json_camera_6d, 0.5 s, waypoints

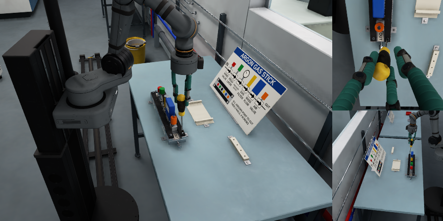R 69 -45 1121, 2 81 59, 51 -51 69, 37. Base. Camera 846, 0 -81 -59
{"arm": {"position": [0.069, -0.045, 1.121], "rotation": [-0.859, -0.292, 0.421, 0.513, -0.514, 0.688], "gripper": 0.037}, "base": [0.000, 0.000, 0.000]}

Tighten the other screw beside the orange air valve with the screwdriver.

{"arm": {"position": [0.071, -0.043, 1.122], "rotation": [0.151, -0.585, 0.797, 0.989, 0.084, -0.125], "gripper": 0.028}, "base": [0.000, 0.000, 0.000]}
